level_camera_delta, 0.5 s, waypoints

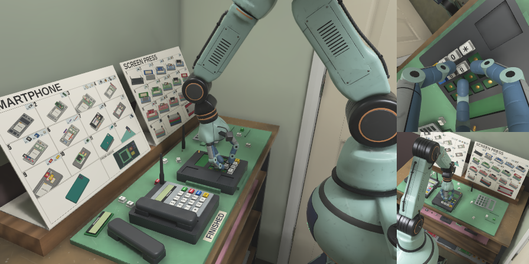R 89 464 809, 35 94 1, -94 35 1, 23, tips 0 -19 147, 18 10 147, -16 10 146. Base. Camera 526, 1 41 91, 100 -2 0

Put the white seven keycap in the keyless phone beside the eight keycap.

R476490681490453540501t500499500i499500500m499500500
